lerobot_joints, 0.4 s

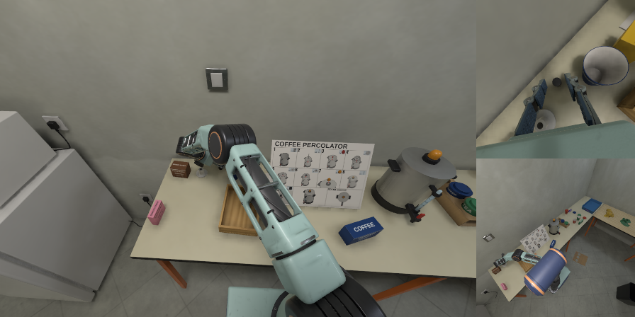R joints -27 73 17 60 -67 54 -69, 683 272 53, 48 -34 -81, -58 -82 0, 46. Torso joints 412. Base. Camera 2 139 771, 71 3 -71, 4 -100 0
{"j1.pos": -26.8, "j2.pos": 72.8, "j3.pos": 17.0, "j4.pos": 60.1, "j5.pos": -67.3, "j6.pos": 54.0, "j7.pos": -69.4, "grip.pos": 34, "t1.pos": 411.8, "forward.pos": 0.0, "left.pos": 0.0, "turn_left.pos": 0.0}

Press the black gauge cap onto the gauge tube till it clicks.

{"j1.pos": -26.9, "j2.pos": 75.8, "j3.pos": 16.1, "j4.pos": 58.1, "j5.pos": -67.8, "j6.pos": 52.7, "j7.pos": -69.0, "grip.pos": 34, "t1.pos": 411.9, "forward.pos": 0.0, "left.pos": 0.0, "turn_left.pos": 0.0}
